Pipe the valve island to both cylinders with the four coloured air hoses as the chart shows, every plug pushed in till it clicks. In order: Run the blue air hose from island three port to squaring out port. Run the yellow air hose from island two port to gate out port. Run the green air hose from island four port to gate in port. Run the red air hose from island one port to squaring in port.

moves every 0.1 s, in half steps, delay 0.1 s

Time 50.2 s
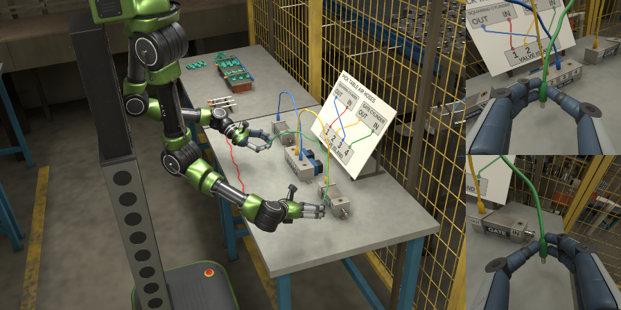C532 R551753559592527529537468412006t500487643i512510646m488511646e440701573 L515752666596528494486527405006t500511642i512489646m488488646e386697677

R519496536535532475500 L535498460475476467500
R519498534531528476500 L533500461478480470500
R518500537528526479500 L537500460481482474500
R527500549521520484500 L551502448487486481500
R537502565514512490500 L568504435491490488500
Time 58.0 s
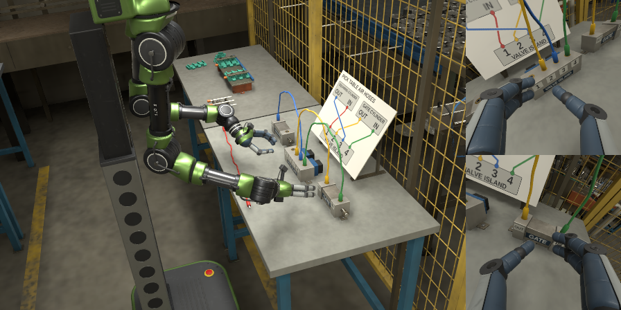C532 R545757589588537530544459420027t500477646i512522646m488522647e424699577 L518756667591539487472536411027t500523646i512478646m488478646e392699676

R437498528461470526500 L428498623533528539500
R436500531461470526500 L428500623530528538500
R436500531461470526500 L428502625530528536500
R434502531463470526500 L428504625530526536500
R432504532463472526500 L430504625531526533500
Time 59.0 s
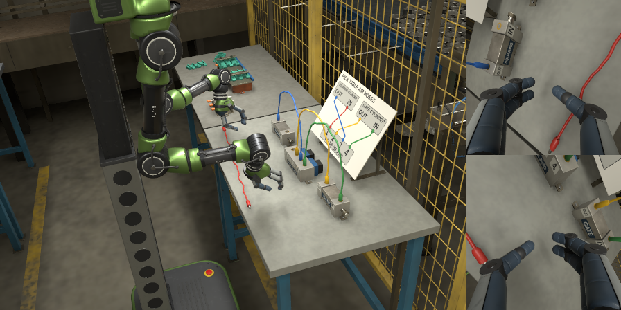C532 R513760602547585525588456482027t500477646i512522646m488522647e418698569 L484759725552585492422544455027t500523646i512478646m488478646e407701676

R417524523465472523500 L433524602531530540500
R422526518469474522500 L441526583521526542500
R430526509474478519500 L452526562514520540500
R440524501481484515500 L462524538506512532500
R448522497488490509500 L470522520503508522500
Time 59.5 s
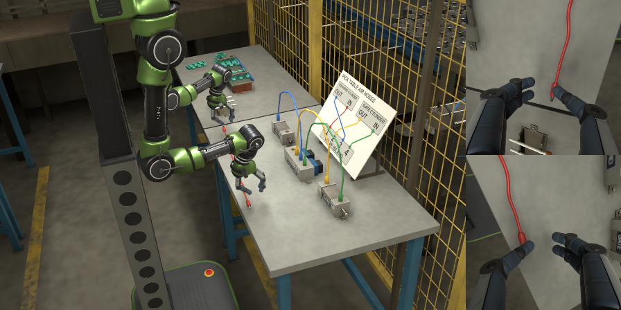C532 R496765607528596509595471511027t500477646i512522646m488522647e421698563 L468765746527596503406526479027t500523646i512478646m488478646e413701683

R462518495 L479516507501504512500
R474512496499498502500 L486512501
R486506495
L498502499
R498500499 L500500498
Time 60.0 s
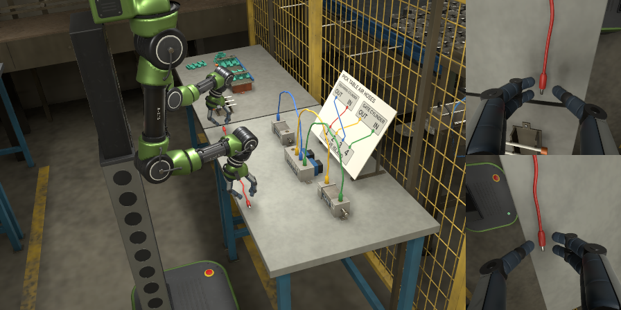C532 R488769606524597504596476517027t500477646i512522646m488522647e420698561 L464769749517599503403517483027t500523646i512478646m488478646e415700685

R498500500
hold
hold
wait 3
R499500496
hold
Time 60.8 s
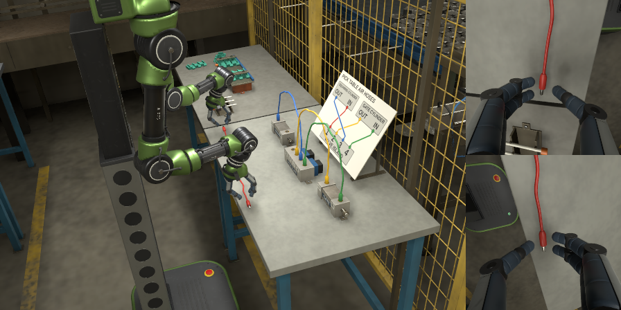C532 R488769606523597504596476516027t500477646i512522646m488522647e419698561 L464769749517599503403517483027t500523646i512478646m488478646e415700685

hold
L499498496
hold
hold
R504514499498500507500 L506512499498500509500
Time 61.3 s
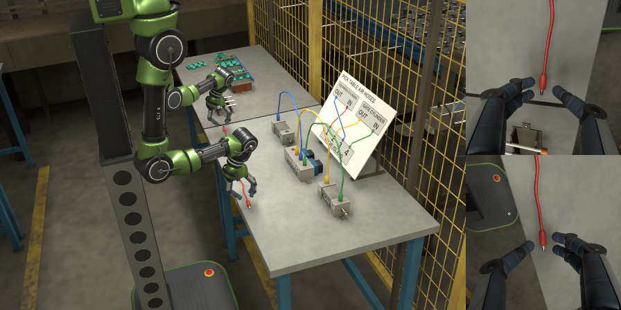C532 R488769606523597504596476516027t500477646i512522646m488522647e419698561 L464769749517599503403517483027t500523646i512478646m488478646e415700685

R510528499497500513500 L512528499496502517500
R513538501496500517500 L513538501497502519500
R509536502496500517500 L508538500498502515500
R504530501497500513500 L502530500
R500522498498500509500t500505500i500497500m500496500 L500520498t500496500i500503500m500504500
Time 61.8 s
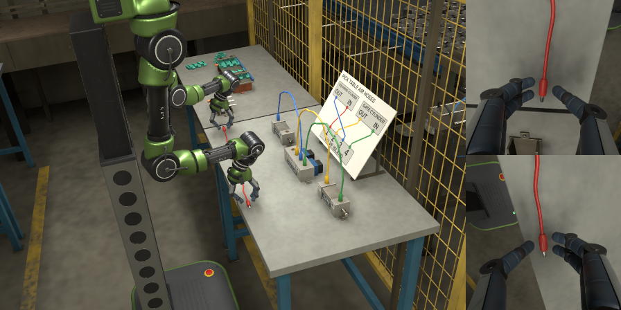C532 R489774606516599503597484517027t500477646i512522646m488522647e425699565 L465774749508600501402508483027t500523646i512478646m488478646e420700690

R497514497500500506500i500496500m500495500 L497512497t500495500i500504500
R497512497499500504500t500505500i500496500m500495500 L497510497t500495500i500504500m500504500
R501514498t500504500i500496500m500495500 L500510498t500495500i500504500m500505500
R504514499t500504500i500496500m500495500 L502510500t500495500i500504500
R506514499500500500500t500503501i500496500m500495500 L504510499i500504500m500505500
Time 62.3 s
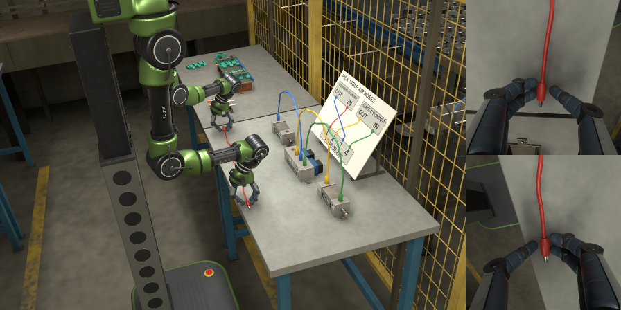C532 R489777606509600502598491517017t500483645i512518646m488516647e429700567 L465777748506600501402506484018t500517645i512483646m488483646e421699691

Ri500496500m500495500 Lt500496500i500504500m500505500
Rt500497501i500496500m500499500 L504510499t500496500i500504500m500502500
Ri500496500m500500499 Lt500501501i500504501m500499500
Ri500496500 Lt500501500i500501500m500502499
Ri500501500m500498499 Lt500489495i500509496m500512495
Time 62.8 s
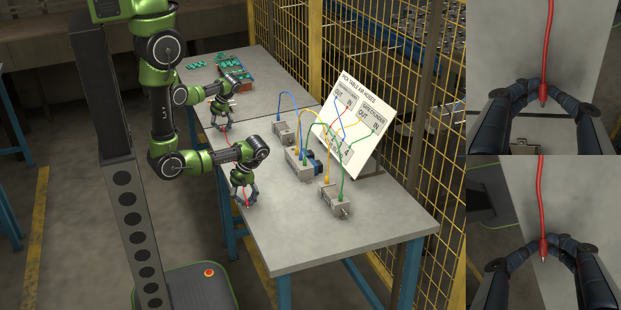C532 R489777606508600502598492517011t500485644i512513646m488513647e429700568 L465777748505600501401505484011t500514645i512487647m488486647e421699691

Rt500510496i500492496m500489496 Lt500477488i500518491m500521491
R504510501t500522490i500482491m500480491 L504506499t500469482i500524487m500526487
R514498505504504493500t500530483i500476487m500475487 L513494501497496495500
R525482508512508489500t500528485 L523480500495492489500
R534466512521514484500t500527485i500477488 L532464502491484473500
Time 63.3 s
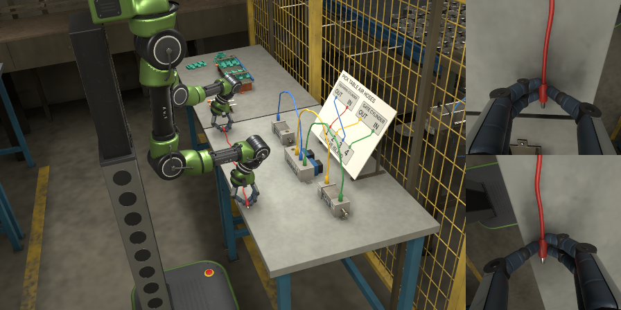C532 R490778606509600502598491517007t500487642i512510645m488511646e429700568 L466778748506600500402506483006t500512643i512489646m488488646e422699691

R537456515529520484500 L533456500488478462500t500472484
R537454515534522481500 L531454498484472452500
R535456516538524478500 L530458497481470451500
R533462516539526476500 L530462497478468454500
R534466518541526475500 L532466496475466457500
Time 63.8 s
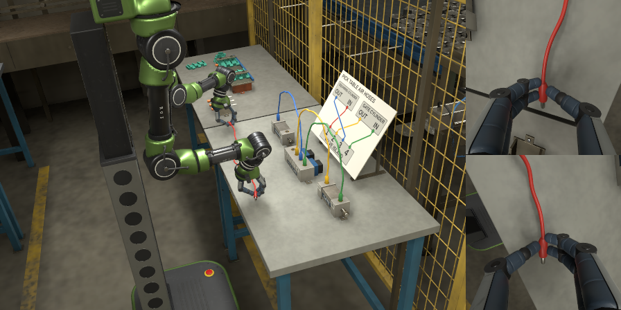C532 R498769610522595520597478499006t500487642i512510645m488511646e424699567 L474769749533594494411529466006t500512643i512489646m488488646e418700690

R532470519542526477500 L533468494471466458500
R532470521543526475500 L533472492467466461500
R530472521543528475500 L531474490465468461500
R527476524543528475500 L530476488464468464500
R525476525543528475500 L530476486465468461500
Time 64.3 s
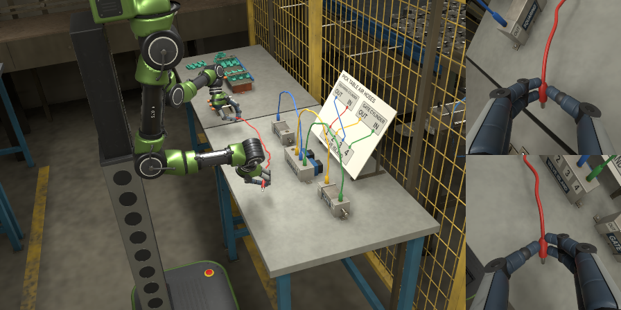C532 R506762615544580541589465471006t500487642i512510645m488511646e414697567 L482762747562577488435542437006t500512643i512489646m488488646e416700691

R523480527543528475500 L531478484469466460500
R523482527543526475500 L532480481471466458500
R522484530543526475500 L531482478473466457500
R522484531543526475500 L531484476475466457500
R521486536543528475500 L532486473475466457500
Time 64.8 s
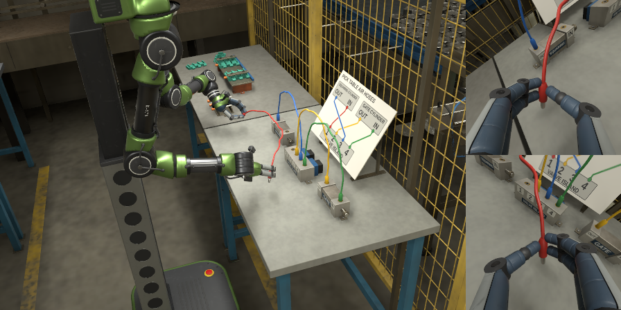C532 R512758621565557551575464445006t500487642i512510645m488511646e408695567 L489758744583555490463540416006t500512643i512489646m488488646e414700688

R522488538543528475500 L536488472475466457500
R520488540541526475500 L538488470475466457500
R521490544541526475500 L539490465475466457500
R522490548542524477500 L540490463475466457500
R520494548538524478500 L540492463476468461500
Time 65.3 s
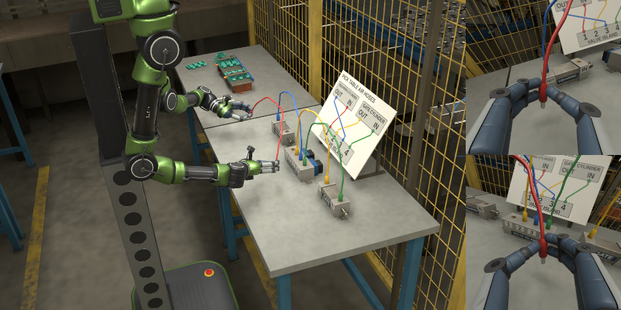C532 R518753631585523548553475419006t500487642i512510645m488511646e410695562 L499754738597522508501527404006t500512643i512489646m488488646e411701680

R520496548534522481500 L540494461479470464500
R524498562527518485500 L551494450482476471500
R533496580520514489500 L564494436488484478500
R540496608 L585496419493492487500
R546500625 L596500408
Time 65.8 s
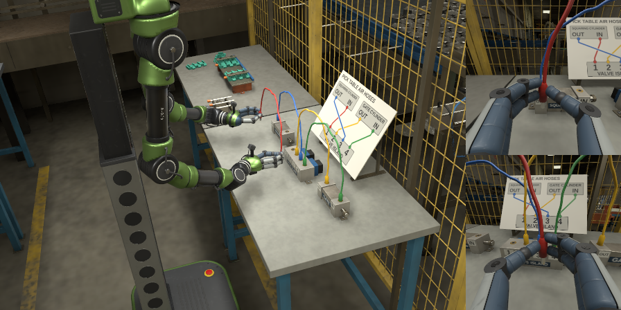C532 R524752643593501537537490408006t500487642i512510645m488511646e425699562 L510752729596501526526508404006t500512643i512489646m488488646e407701676

R545504623502500500500 L599506411
R544508609 L594508423
R539508581 L578510443
R535508557 L561508462
R526506530 L542504479
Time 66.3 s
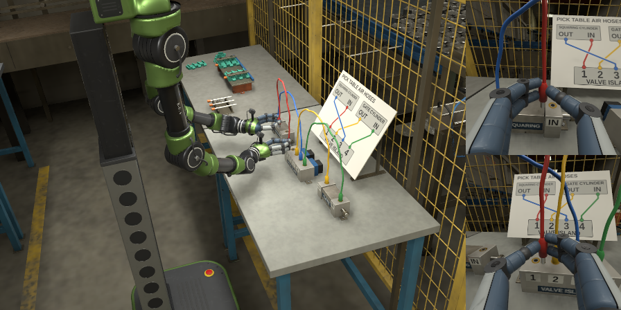C532 R535753668594498535535491407006t500487642i512510645m488511646e444700579 L530753713596499529529505404006t500512643i512489646m488488646e411701680

R518504516 L526502489
R509502504 L513500495
hold
hold
hold
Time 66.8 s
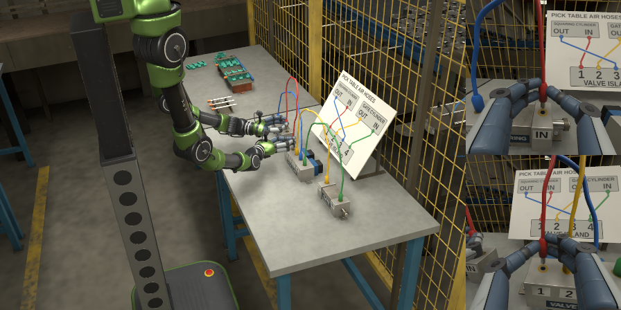C532 R539754672593499536535491407006t500487642i512510645m488511646e449700584 L536754711596499528528506404006t500512643i512489646m488488646e416701682

hold
hold
hold
hold
hold
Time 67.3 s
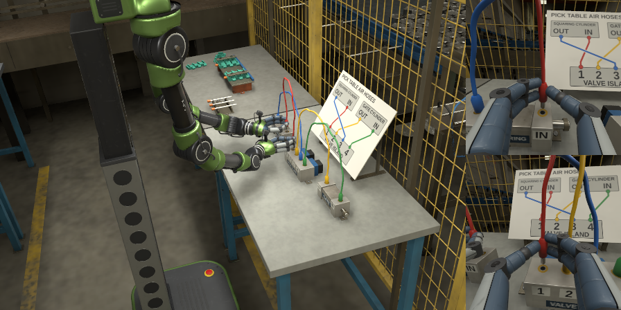C532 R539754672593499536535492407006t500487642i512510645m488511646e449700584 L536754711596499527528506404006t500512643i512489646m488488646e416701683

hold
hold
hold
hold
hold
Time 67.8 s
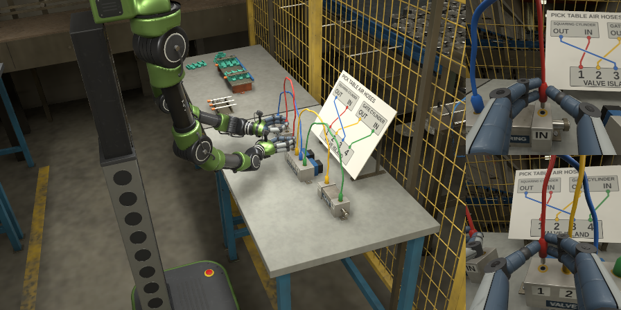C532 R539754672593499536535492407006t500487642i512510645m488511646e449700584 L536754711596499527527506404006t500512643i512489646m488488646e416701683

hold
R498502500 L500502500
R498508500 L500508500
R498512500 L500512500
R498512499 L500512498
R498510499 L500510498
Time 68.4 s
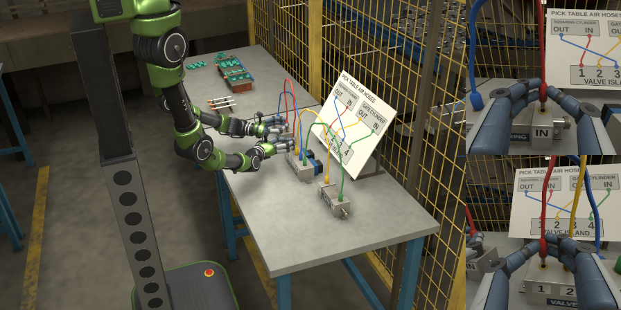C532 R539756672593499536535492407006t500487642i512510645m488511646e450699585 L536756711596499527528506404006t500512643i512489646m488488646e417700683

R498508499 L498508499
R498508500 L498508499
R500508498 L498508499
R500510498 L498510499
R500510498 L500510498
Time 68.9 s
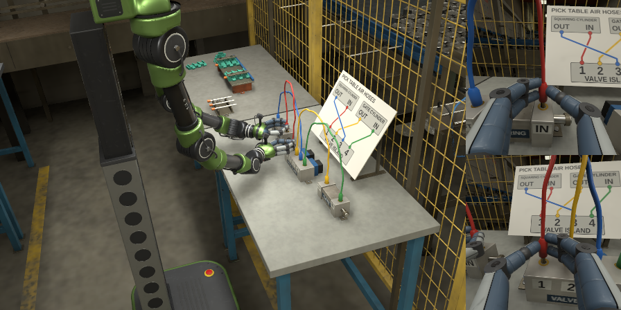C532 R539758672593499536535492407006t500487642i512510645m488511646e451699587 L536758711596499527528506404006t500512643i512489646m488488646e419700684

hold
hold
hold
R498512499 L498512500
R498520499 L498520499
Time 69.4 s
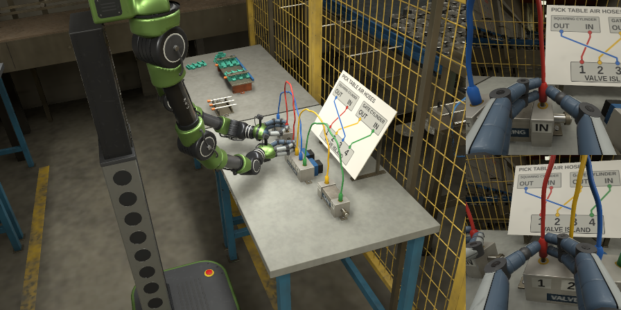C532 R539759672593498536535492407006t500487642i512510645m488511646e452698589 L536759711596498527527506404006t500512643i512489646m488488646e421700685

R498526499 L498526499
R500526500 L500526498
R500526498 L498526499
R500526498 L498526500
hold
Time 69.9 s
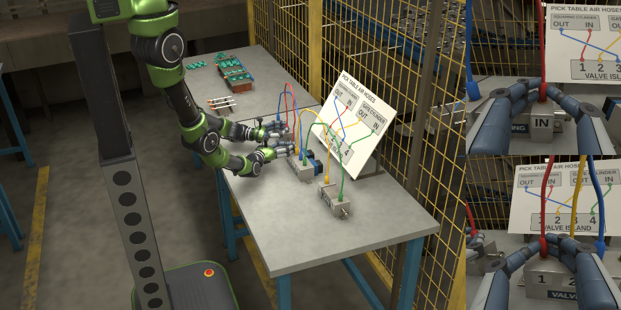C532 R539761673593497536535492407006t500488642i512511646m488512646e456697593 L536761710596497527528506404006t500512643i512488646m488488646e425699687

L500516500
R500506498 L500508500
R500496498 L500496500
R500494498 L500496500
L500496500
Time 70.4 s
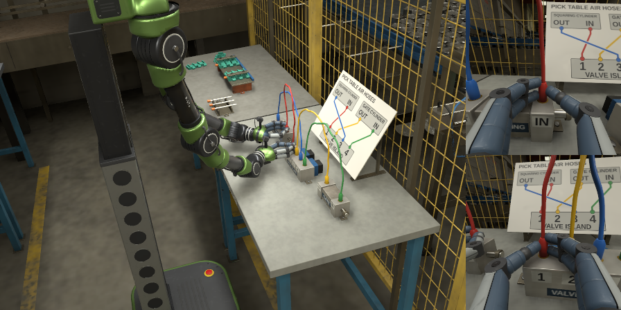C532 R539761672593498536535492407006t500488642i512511646m488511646e455697592 L536761711596498527527506404006t500512643i512489646m488488646e424700686

hold
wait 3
Rt500525486i500477488 Lt500473484
Rt500518491i500484492m500483491 Lt500481490i500516492m500518491
Rt500502499i500499498m500498498 Lt500497499i500502498m500503498
Rt500491503i500510501m500509500 L500496500t500509502i500491500m500492500
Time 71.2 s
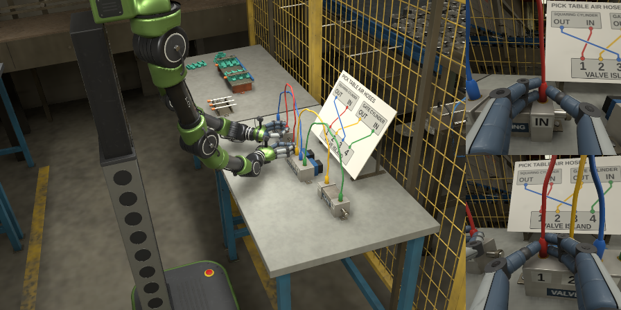C532 R539761672593499536535491407006t500488642i512511646m488511646e454698590 L536761711596499527527506404007t500512643i512488646m488488646e422700685

R498496499t500489503i500511501m500510500 L498494500t500511503i500490501m500491501
R495496497t500489503i500511501m500511501 L496494499t500512503i500490501m500490501
R481498490500498500500t500495502i500505501m500511502 L478498493t500506501i500495501m500495500
R464498478498496500500t500499500i500501500m500510502 L458498490t500501500i500499500m500499500
R438494460498494500500t500501500m500506501 L428492491500504500500
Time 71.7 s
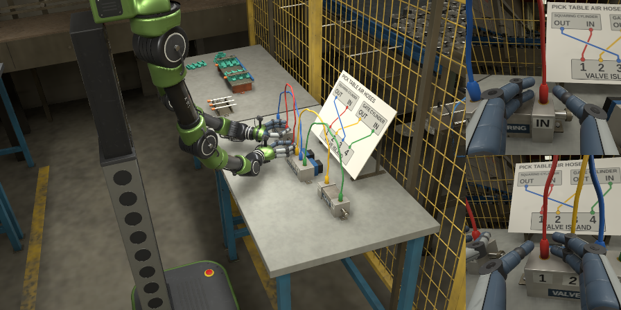C532 R538760673593499536535492407026t500477645i512522646m488518645e453698589 L536761711596499527528506404028t500523646i512479647m488478647e421700685

R418486444500490500500m500499500 L404482497500510500500
R408476430502486500500m500496500 L389474509500514500500
R411470426502484500500 L389468518500516500500
R426468428500486498500 L401468525500514500500
R443468436500488498500 L418470527500512500500
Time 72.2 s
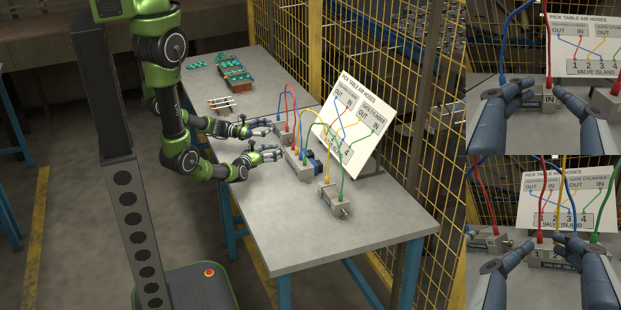C532 R522757661590499543543492410028t500477646i512522646m488522647e437701570 L516757711598499520520506402028t500523646i512478647m488478647e406701676

R458474449501492498500 L438474524500510498500
R469480460502494500500 L454478522
R479486474 L470486514
R488490485 L482490509502502500500
R492494492 L491494504
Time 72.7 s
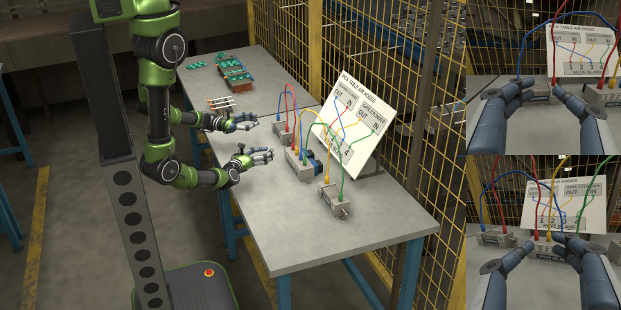C532 R513752651587499549548492413028t500477646i512522646m488522647e425698558 L503752716599499514514506401028t500523646i512478647m488478647e403700670

L495496503
hold
R500500498
R500500498500498500500
hold
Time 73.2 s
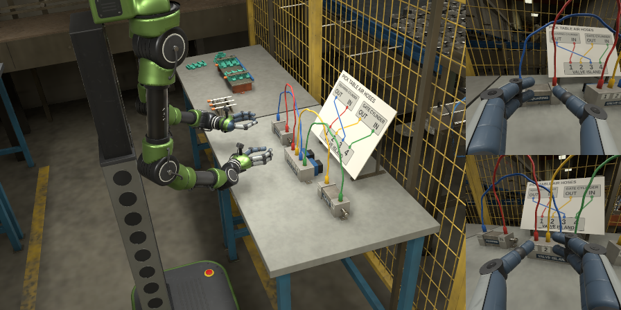C532 R511751649587499549549492413028t500477646i512522646m488522647e424698557 L501751717599499513513506401028t500523646i512478647m488478647e403700670

hold
hold
hold
hold
hold
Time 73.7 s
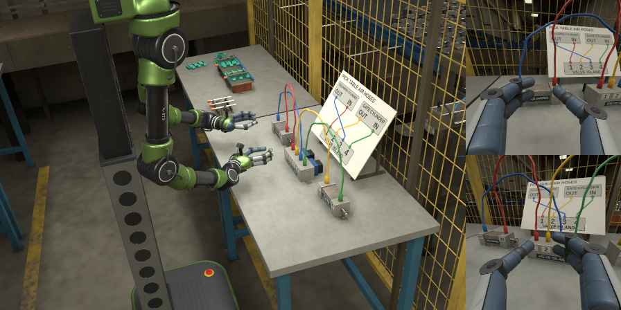C532 R511751649587499550549492413028t500477646i512522646m488522647e424698557 L501751717599499513513506401028t500523646i512478647m488478647e403700670

hold
hold
hold
hold
